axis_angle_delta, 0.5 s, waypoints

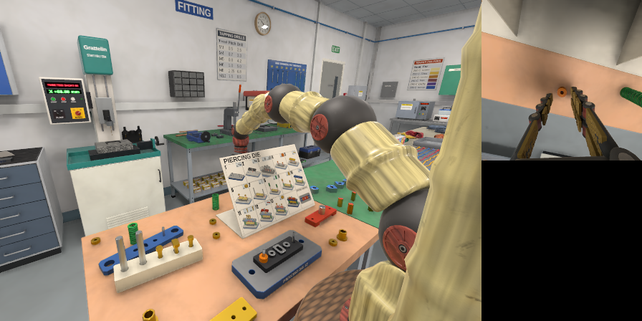R 830 -154 55, 0 0 -100, -42 91 0, 41. Base. Camera -44 337 496, 83 -47 -29, -49 -87 1

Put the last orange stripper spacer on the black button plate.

position: -0.2 0.3 -3.3
